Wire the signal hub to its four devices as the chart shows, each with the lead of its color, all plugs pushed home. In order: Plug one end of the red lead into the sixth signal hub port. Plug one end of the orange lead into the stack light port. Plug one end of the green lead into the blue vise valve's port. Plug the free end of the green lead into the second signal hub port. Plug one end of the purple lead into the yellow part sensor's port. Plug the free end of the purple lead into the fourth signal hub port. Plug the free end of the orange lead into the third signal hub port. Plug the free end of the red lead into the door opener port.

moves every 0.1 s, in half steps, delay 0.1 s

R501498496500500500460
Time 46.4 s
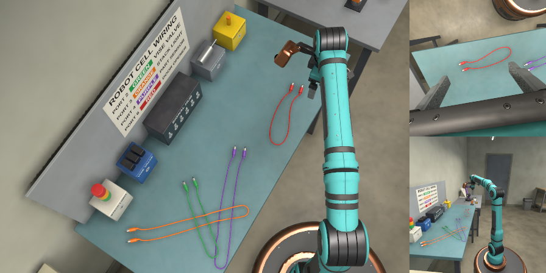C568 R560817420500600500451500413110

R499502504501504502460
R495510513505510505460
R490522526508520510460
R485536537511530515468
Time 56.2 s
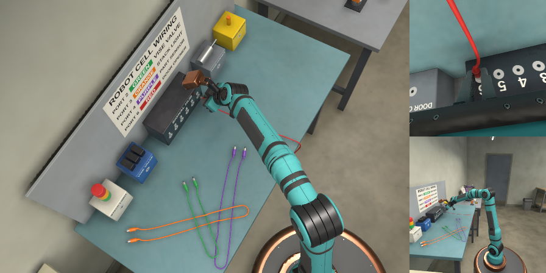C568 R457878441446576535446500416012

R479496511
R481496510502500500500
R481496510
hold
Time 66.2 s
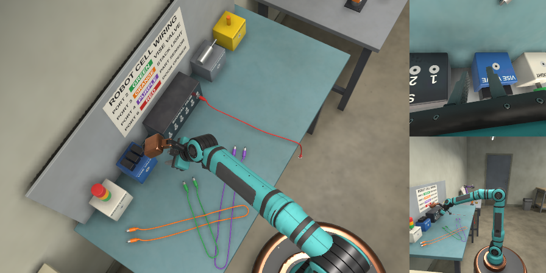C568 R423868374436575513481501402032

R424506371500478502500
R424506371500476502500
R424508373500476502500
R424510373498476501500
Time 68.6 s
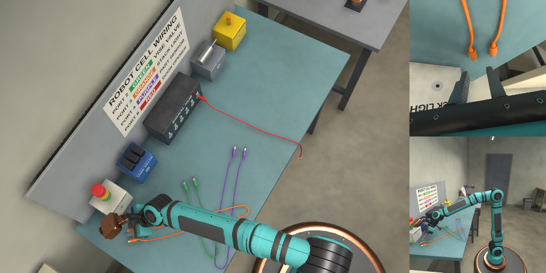C568 R386880313434574487519500402032

R505548503
R504536501
R502522500
R502510499
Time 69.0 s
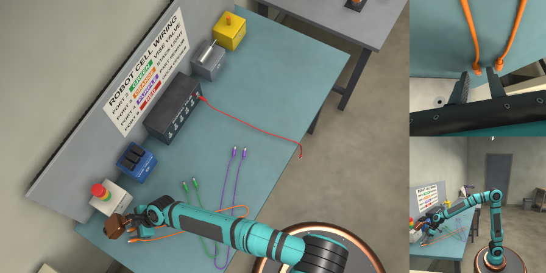C568 R387887314434574487519500402032

hold
R502500499
R502498500500500500468
R502498500
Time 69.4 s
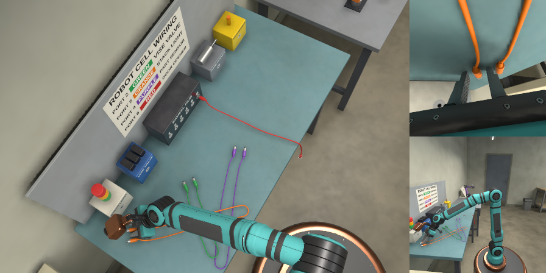C568 R387888314434574487519500402032

hold
hold
hold
hold
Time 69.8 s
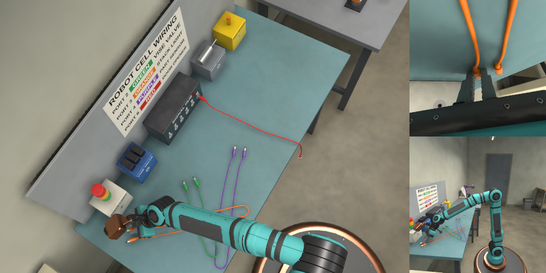C568 R387888314434574487519500402013

hold
R504480499500502500500
R506462499498506500500
R510450500492516500500
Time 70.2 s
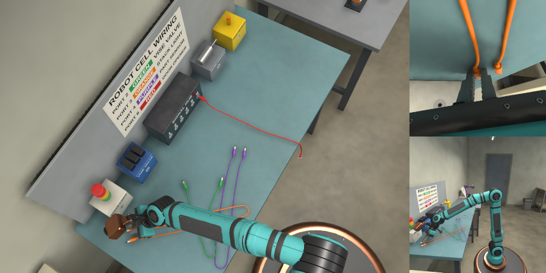C568 R387887314434574487519500402013

R512450501484528498500
R516454504478536499500
R519454505476542498500
R527456508475542500500
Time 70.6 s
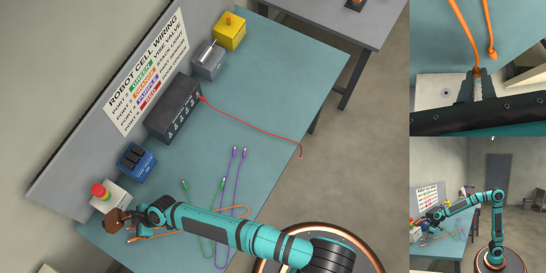C568 R389880314434574490504491401013

R530462513475544502500
R525472523474544504500
R517482533474544504500
R501496537474542506500
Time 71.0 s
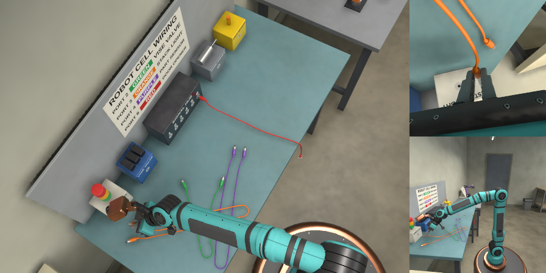C568 R393874317431572496480476405013

R489504538476542507500
R479510536475542508500
R474512533477540509500
R470512530483532510500
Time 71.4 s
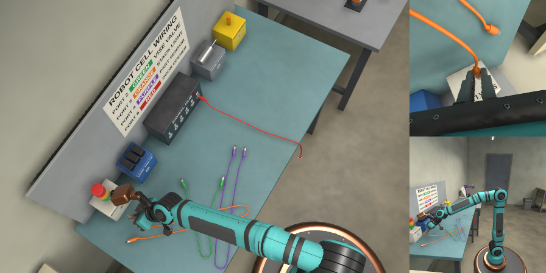C568 R391875323429570502460462416013

R471510526488524507500
R479506518
hold
hold
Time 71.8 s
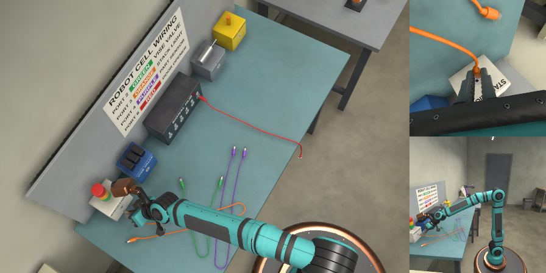C568 R387877327427568507451455425013

hold
hold
hold
hold
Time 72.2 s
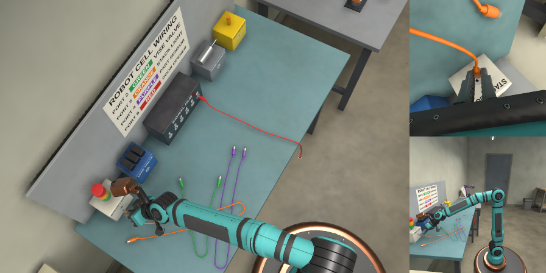C568 R386877327427568507451455425013

hold
hold
hold
hold
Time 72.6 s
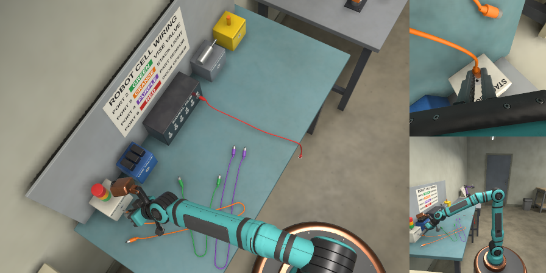C568 R386877327427568507451455425013

R501498502
R500500510
R500500518
R497500520
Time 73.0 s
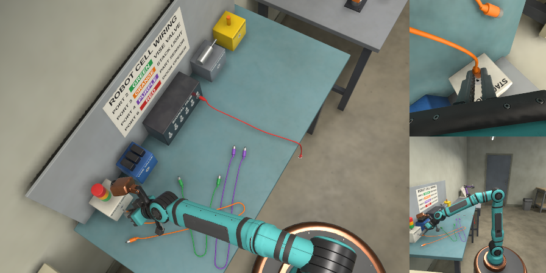C568 R386877328427568507451455425013

R494498515
R489498510
R487498509
R483498512
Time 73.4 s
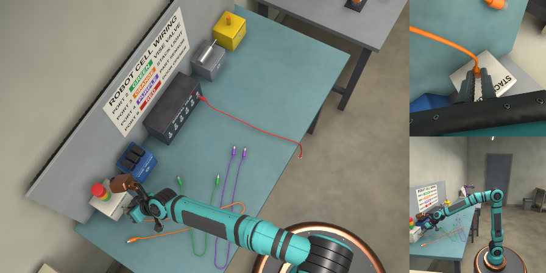C568 R385878330427568507451455425013

R480498514
R480498514
R483498512
R486498509
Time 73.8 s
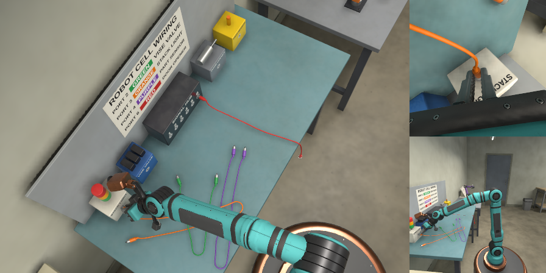C568 R383878332427569506451455425013

hold
R486498509
hold
hold
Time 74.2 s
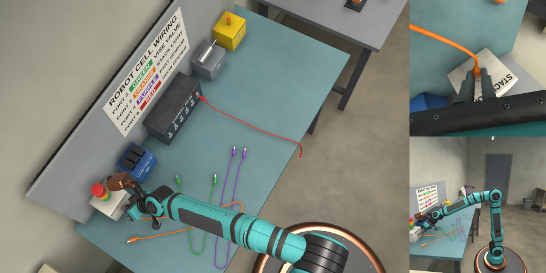C568 R383878332428569505451455425013

hold
hold
hold
hold
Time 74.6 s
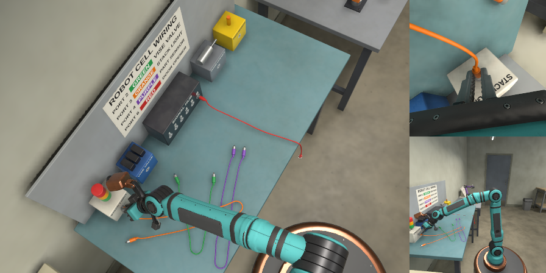C568 R383878332428569505451455425013

R495498503
R502498499
hold
R504498499
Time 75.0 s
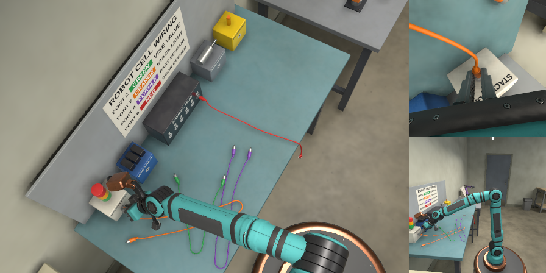C568 R383878332427568506451455425013

hold
hold
hold
hold
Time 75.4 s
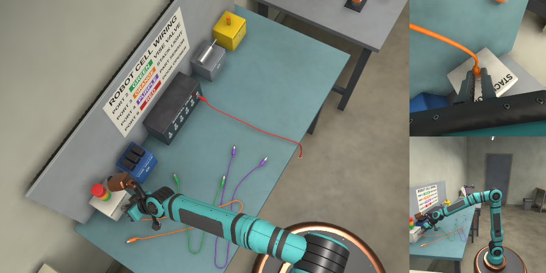C568 R383878332427568507451455425013

hold
hold
hold
hold
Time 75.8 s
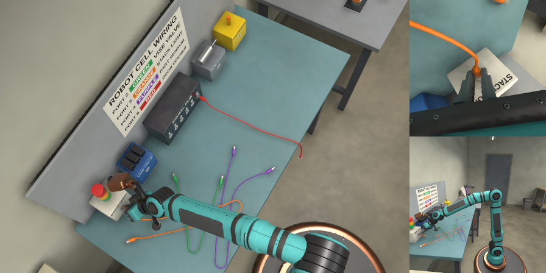C568 R383878332427568507451455425013

hold
hold
hold
hold
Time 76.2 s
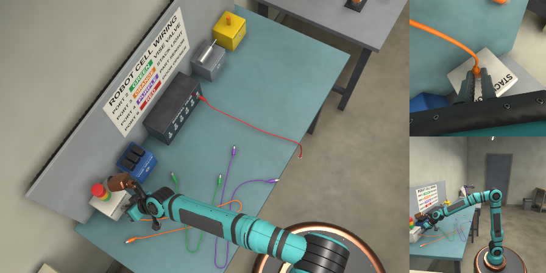C568 R383878332427568507451455425013

hold
hold
hold
hold
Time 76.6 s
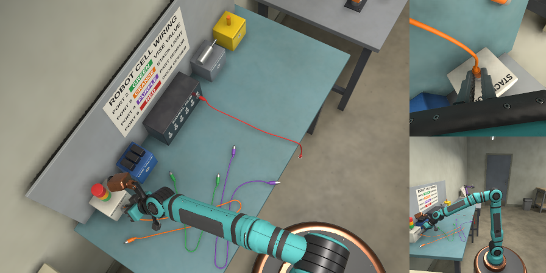C568 R383878332427568507451455425013

hold
hold
hold
hold
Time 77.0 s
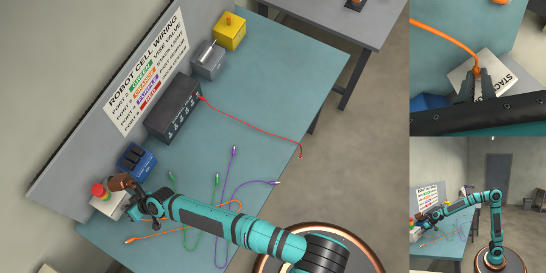C568 R383878332427568507451455425013

hold
hold
hold
hold
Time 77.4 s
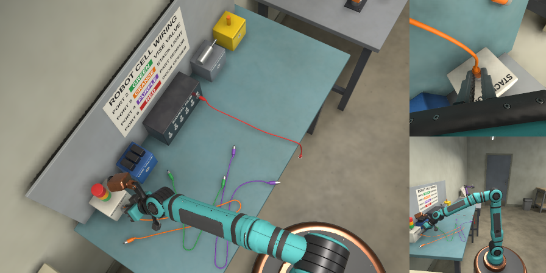C568 R383878332427568507451455425013

hold
hold
hold
hold
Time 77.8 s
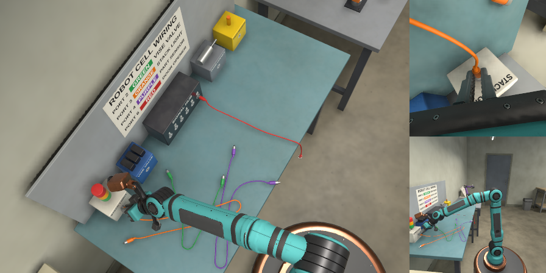C568 R383878332427568507451455425013

hold
hold
hold
hold
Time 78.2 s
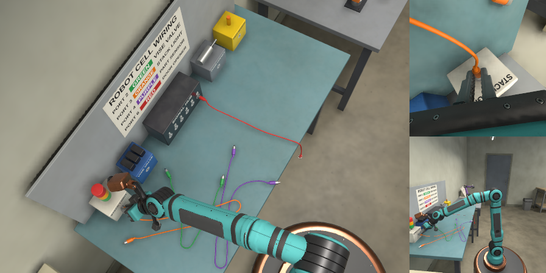C568 R383878332427568507451455425013

hold
hold
hold
hold
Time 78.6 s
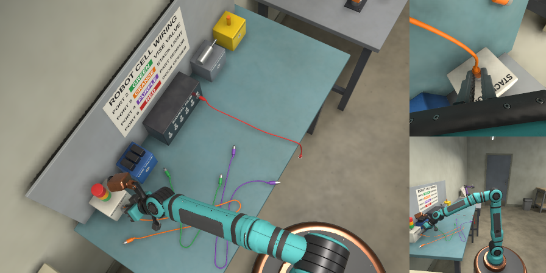C568 R383878332427568507451455425013

hold
hold
hold
hold
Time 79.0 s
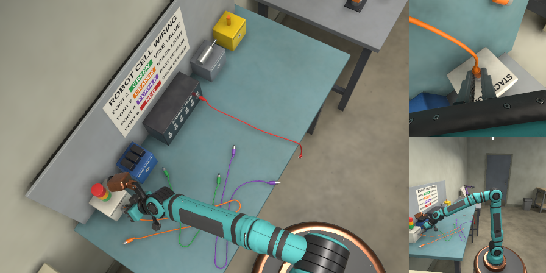C568 R383878332427568507451455425013

hold
hold
hold
hold
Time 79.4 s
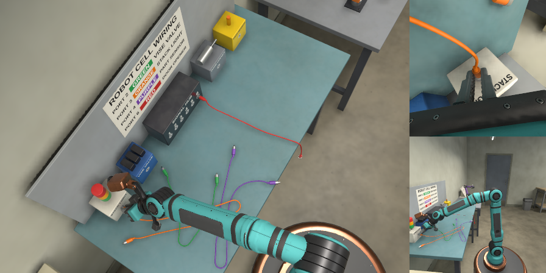C568 R383878332427568507451455425013

hold
hold
hold
hold
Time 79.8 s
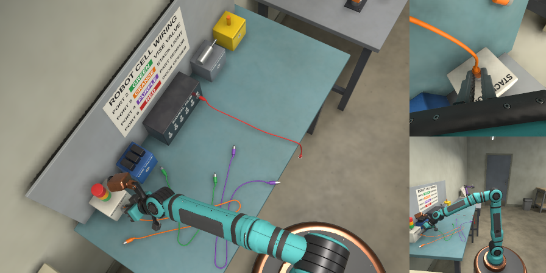C568 R383878332427568507451455425013

hold
hold
hold
hold
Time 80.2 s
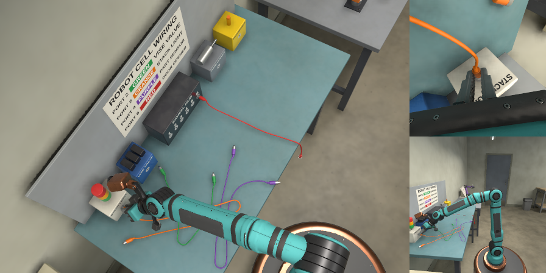C568 R383878332427568507451455425013

hold
hold
hold
hold
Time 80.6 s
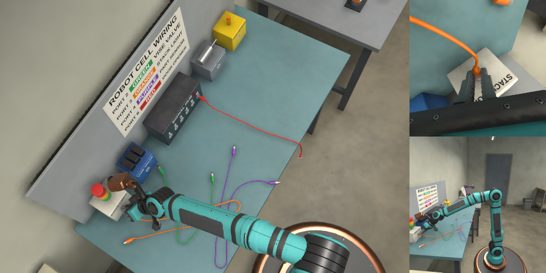C568 R383878332427568507451455425013

hold
hold
hold
hold
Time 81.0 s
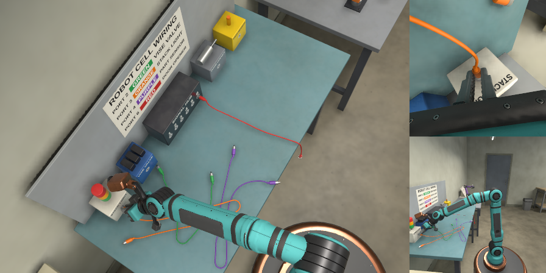C568 R383878332427568507451455425013

hold
hold
hold
hold
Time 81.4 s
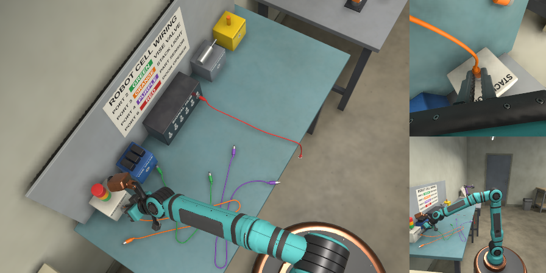C568 R383878332427568507451455425013

hold
hold
hold
hold
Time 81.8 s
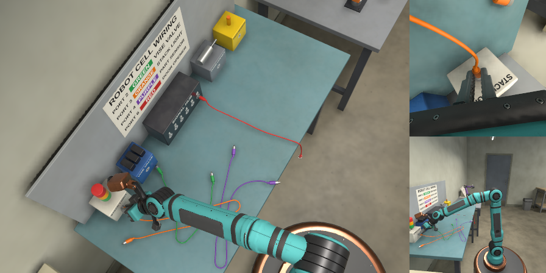C568 R383878332427567507451455425013

hold
hold
hold
hold
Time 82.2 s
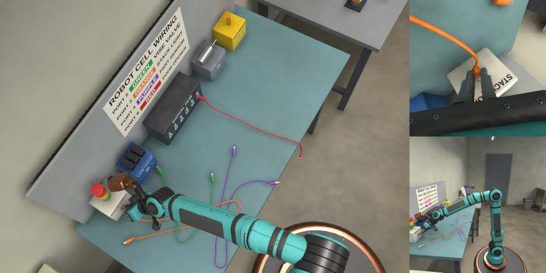C568 R383878332427567507451455425013

hold
hold
hold
hold
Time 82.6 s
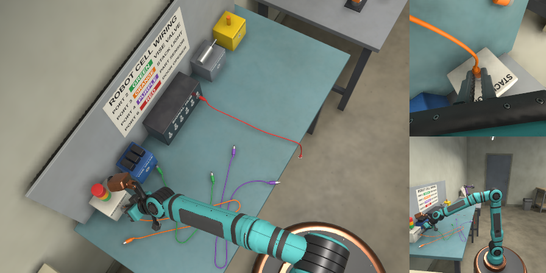C568 R383878332427567507451455425013

hold
hold
hold
hold
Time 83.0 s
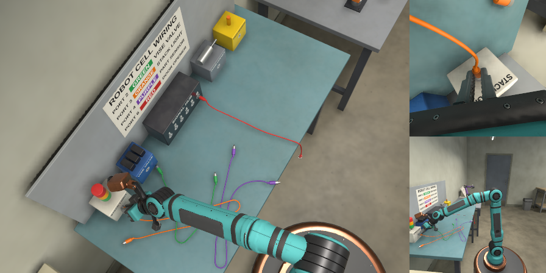C568 R383878332427567507451455425013

hold
hold
hold
hold
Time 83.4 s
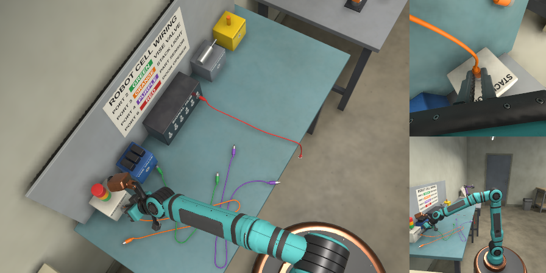C568 R383878332427567507451455425013

hold
R504498499500500500519
hold
hold
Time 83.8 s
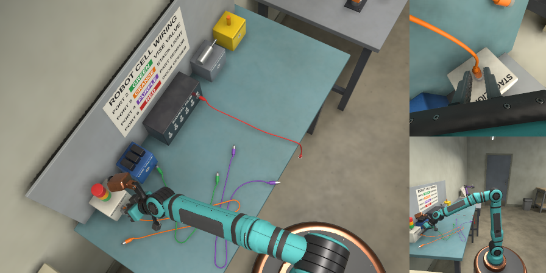C568 R383878332427568507451455425031

hold
R502496499
R514484501
R529470507502500499500
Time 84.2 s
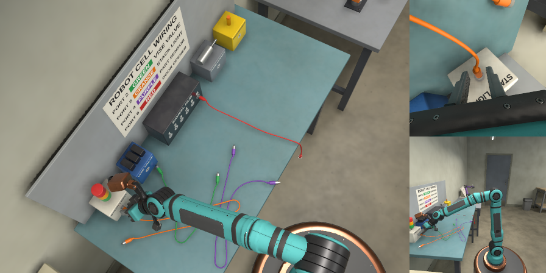C568 R383878332427568507451455425032

R553458527509506496500
R572450550521512491500
R584456578528516486500
R587466599533518483500
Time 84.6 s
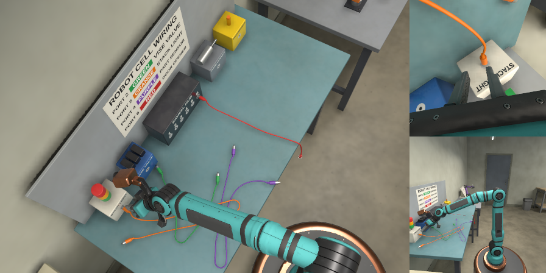C568 R390873335428569511449459425032

R584484615535520482500
R579500624537520482500
R571520622535520482500
R565536616535520482500
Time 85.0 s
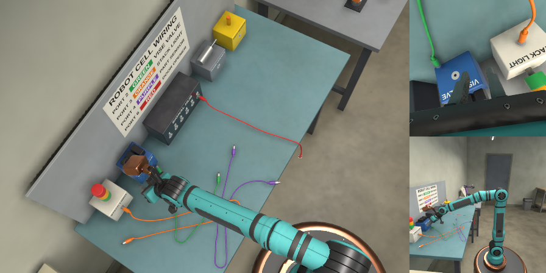C568 R404870355438571534437480425032

R548546592529516482500
R530548563524512487500
R516536535514508491500
hold
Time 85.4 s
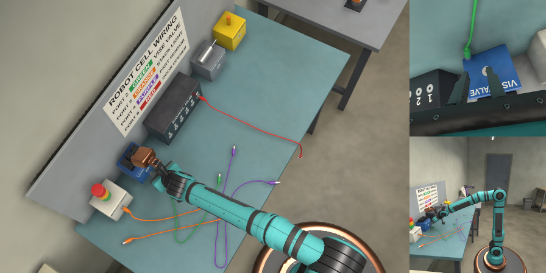C568 R411877369447569549430497428032

hold
hold
hold
hold
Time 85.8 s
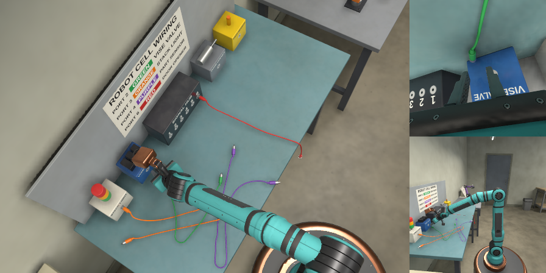C568 R412879370449569551429500429032

hold
hold
hold
hold
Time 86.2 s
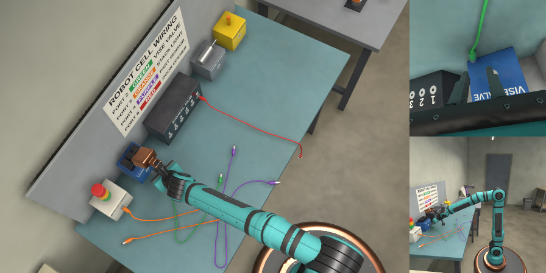C568 R412879370449569551429500429032

hold
hold
hold
hold
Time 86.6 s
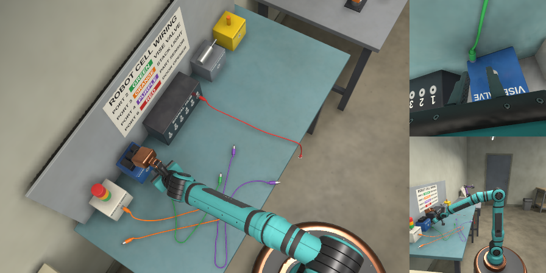C568 R412879370449569551429500429032

hold
hold
hold
hold
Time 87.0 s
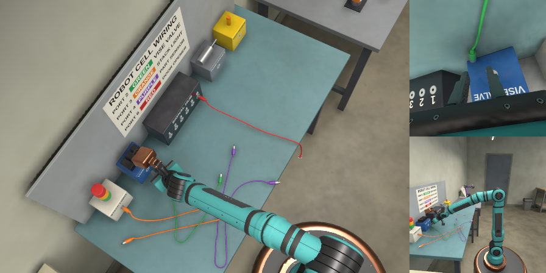C568 R412879370449569551429500429032

hold
hold
hold
hold
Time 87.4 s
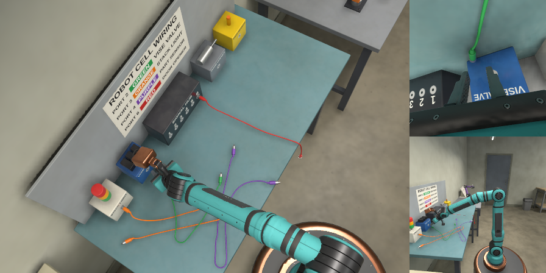C568 R412879370449569551429500429032

hold
hold
R501518504500510500500
R500536510500520500500
R500548510500522500500
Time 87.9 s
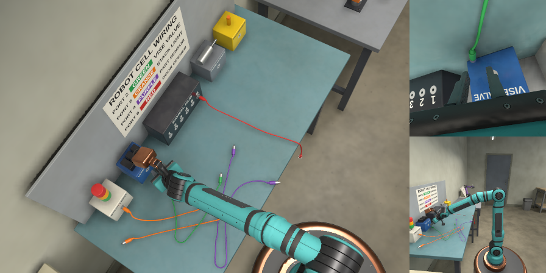C568 R412879370449569551429500430032

R500544508
R501532502502508500500
R502520500
hold
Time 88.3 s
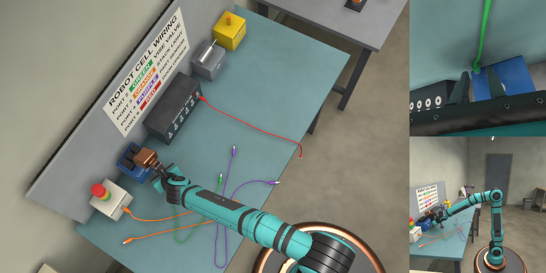C568 R412886372454569556422500437032

R502504500
hold
hold
R500498498500500500468
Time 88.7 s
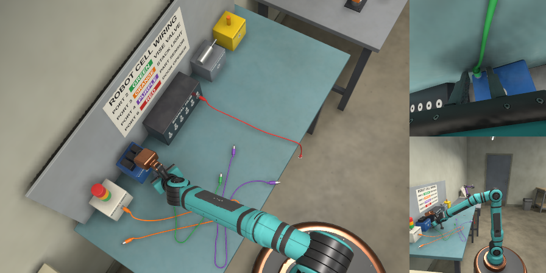C568 R412888372455569557422500438032

R500498498
hold
hold
hold
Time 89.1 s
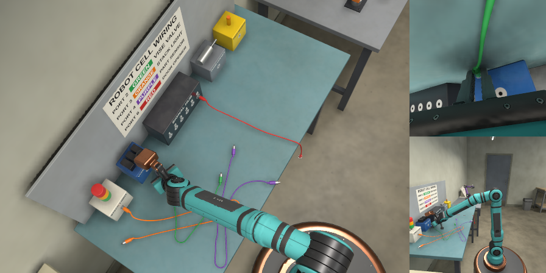C568 R412888372455569557422500438013

hold
hold
R502496499
R506488493500496500500
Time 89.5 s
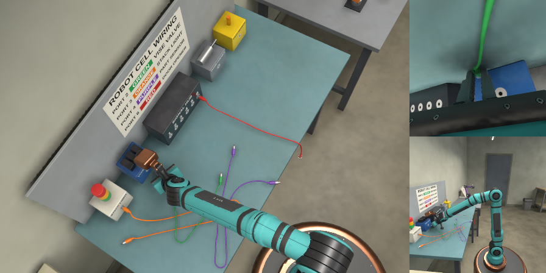C568 R412888372455569557422500438013

R510476486500492500500
R508468475498480500500
R506462468499470498500
R498462465499462498500
